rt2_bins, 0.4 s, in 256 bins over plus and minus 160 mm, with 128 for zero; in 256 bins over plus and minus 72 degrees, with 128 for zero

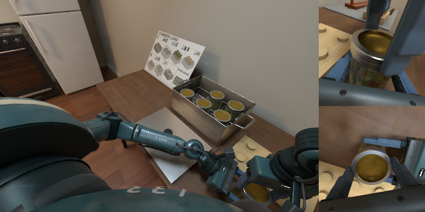R 336 -116 107, -1 1 -100, -25 97 1, 71. L 335 -123 54, -7 -96 -26, -100 8 0, 69. Base. Head 33 43. Camera 98 46 522, 61 40 -68, 55 -83 0

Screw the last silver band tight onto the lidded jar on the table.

0 128 127 128 128 128 46 124 128 128 128 128 128 128 139 128 128 128 128 128
